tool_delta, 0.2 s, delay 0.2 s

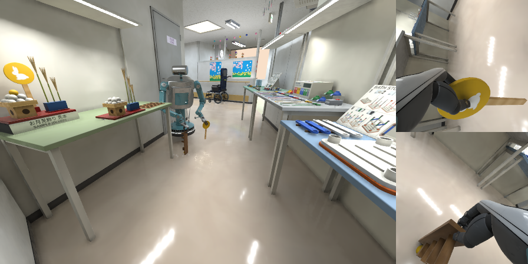R -172 702 1786, -9 100 3, 86 9 -51, 6, tips 15 33 124, 22 53 125, 4 55 125. L 113 689 2056, 41 88 24, -46 -2 89, 3, tips 14 -35 124, 19 -53 126, 3 -54 125. Base. Camera 1036, -1 37 93, 100 1 0

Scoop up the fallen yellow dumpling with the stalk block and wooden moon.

R501503498499498478494t507531486i497478488m500494497 L500500499500500500497t502477491i500517492m501508496 B500500500
